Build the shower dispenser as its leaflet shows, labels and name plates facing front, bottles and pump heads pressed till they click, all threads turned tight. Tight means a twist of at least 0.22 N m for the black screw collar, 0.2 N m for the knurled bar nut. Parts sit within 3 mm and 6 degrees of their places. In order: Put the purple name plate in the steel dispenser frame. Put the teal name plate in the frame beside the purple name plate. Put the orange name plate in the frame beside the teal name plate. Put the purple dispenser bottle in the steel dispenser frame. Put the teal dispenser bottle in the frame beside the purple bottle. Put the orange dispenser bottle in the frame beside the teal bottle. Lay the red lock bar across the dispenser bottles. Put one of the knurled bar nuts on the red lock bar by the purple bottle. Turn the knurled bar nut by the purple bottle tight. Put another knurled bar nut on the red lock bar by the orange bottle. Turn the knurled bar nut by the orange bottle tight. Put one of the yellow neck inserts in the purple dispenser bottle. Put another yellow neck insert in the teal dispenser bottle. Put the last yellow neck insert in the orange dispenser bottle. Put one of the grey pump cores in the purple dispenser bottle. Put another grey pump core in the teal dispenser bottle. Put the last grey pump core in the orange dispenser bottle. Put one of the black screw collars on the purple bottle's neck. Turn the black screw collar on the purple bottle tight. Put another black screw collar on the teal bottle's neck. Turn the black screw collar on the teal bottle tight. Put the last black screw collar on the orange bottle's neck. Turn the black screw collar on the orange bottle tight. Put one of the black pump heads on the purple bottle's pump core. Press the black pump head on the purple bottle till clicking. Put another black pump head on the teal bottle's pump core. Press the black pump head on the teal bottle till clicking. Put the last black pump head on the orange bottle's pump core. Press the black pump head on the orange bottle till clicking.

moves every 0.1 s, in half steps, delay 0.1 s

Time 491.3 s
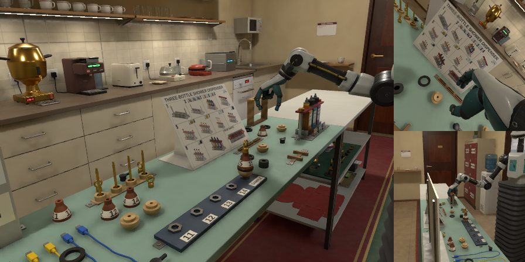C517 R573566540500600500410500543050t515514624i523580625m506580626r490540566l478540559e657541487

R494510479500494500500
R490524461500490500500
R485538444500486500500
R478548429500480500500
R475554419502474500500
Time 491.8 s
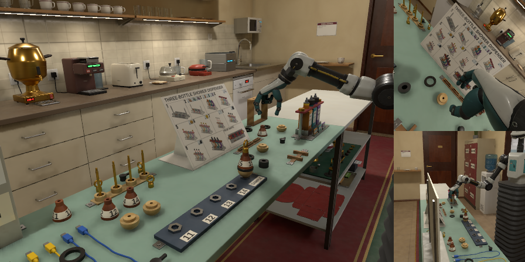C517 R570572532500600500407500536051t515514624i523580625m506580626r490540566l478540559e656545479

R474558413500472500500
R474560413500470500500
R474560413500470502500
R474558417500472502500
R478556427500476500500
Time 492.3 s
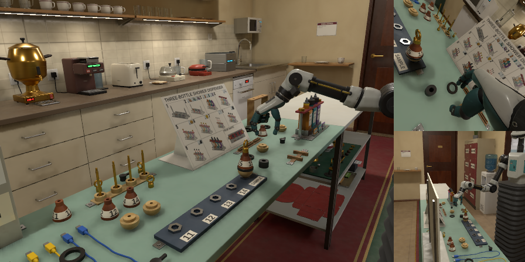C517 R563589509500600500400500510051t515514624i523580625m506580626r490540566l478540559e653548465

R483556446500480500500
R491552467500484500500
R497544484500490500500
R499530494
R500514498
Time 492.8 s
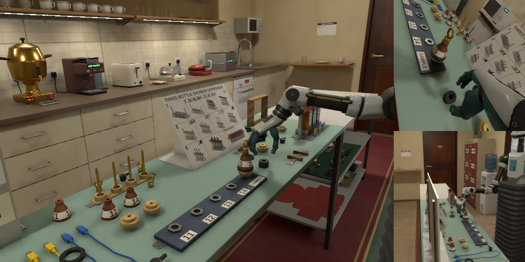C517 R561601501501600500400501498051t515514624i523580625m506580626r490540566l478540559e651548461

R500502498500500502500
hold
hold
hold
hold
hold
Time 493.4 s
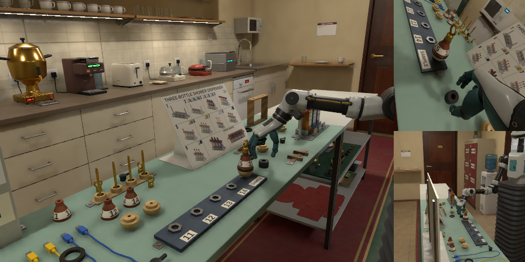C517 R561602501500600500400500498051t515514624i523580625m506580626r490540566l478540559e651548461

hold
hold
R500498498
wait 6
R502512498
R502526498
R502532498
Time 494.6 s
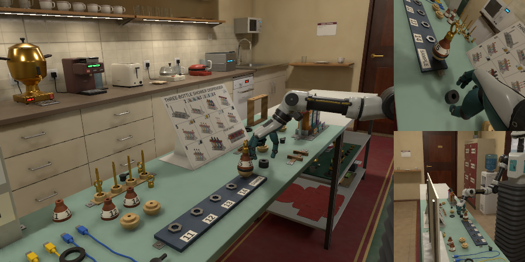C517 R561605501500600500400500498051t515514624i523580625m506580626r490540566l478540559e650548461

R500526498
R500514498
R500504498
hold
hold
hold
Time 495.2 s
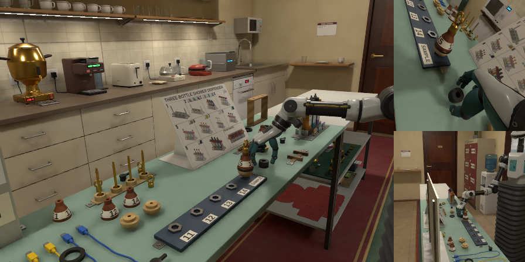C517 R560609502500600500400500498051t515514624i523580625m506580626r490540566l478540559e650548461

Rt500505500i500495500m500495499
hold
Rt500505500i500495500m500495500
R502496498t500504500i500496500m500496500
Rt500504500i500496500m500496500
Ri500496500m500495500
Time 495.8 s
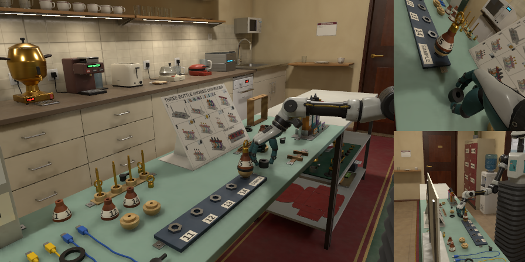C517 R560609501500600500400500498037t515520624i523573625m506573625r490540566l478540559e650548461

Rt500504500i500496500m500496500
Rt500504500i500496500m500496500
Rt500499500i500496500m500498500
Rt500503500i500499500
Rt501513497i499496499m500495498r500500498l501500498
Rt502522495i499493498m500492497r500500497
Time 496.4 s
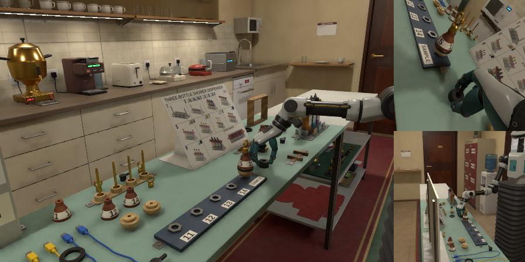C517 R560609501500600500400500498031t515523624i523569625m506569625r490540566l479540559e650548461

Rt502522494i499491498m500491497l501500497
Rt501521494i499489497m500489496r500500497
R500486498r500500497l500500498
R500464498r500500497l500500498
R502438498r500500497l500500498
